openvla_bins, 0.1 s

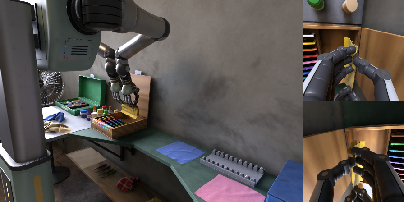R -106 21 1179, 23 85 47, -67 48 -56, 0, tips 0 -5 143, 23 4 145, 0 11 147, -23 4 145. L -185 0 1261, 24 86 46, 68 -48 55, 0, tips 0 7 143, 23 -4 145, 0 -9 147, -23 -3 145. Base. Camera 454, 2 -97 -24

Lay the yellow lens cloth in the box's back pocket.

122 128 122 121 126 135 0 128 128 128 128 128 128 128 128 128 128 128 128 121 129 122 121 126 135 0 128 128 128 128 128 128 128 128 128 128 128 128 128 128 128
